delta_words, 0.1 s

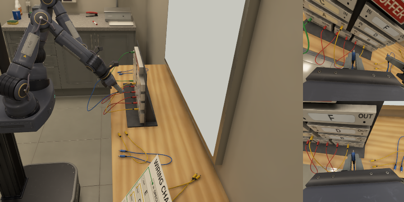R -147 731 1333, 57 79 20, 33 0 -94, 11. L -233 721 1496, 69 72 2, 36 -32 -88, 10. Base. Camera 950, 2 51 86, 100 -4 0

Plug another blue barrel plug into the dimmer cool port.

R right 3 down 57 near 8 cw 5 close 11 L right 34 down 33 away 7 tipaway 9 cw 7 tipleft 3 close 10 B500500500
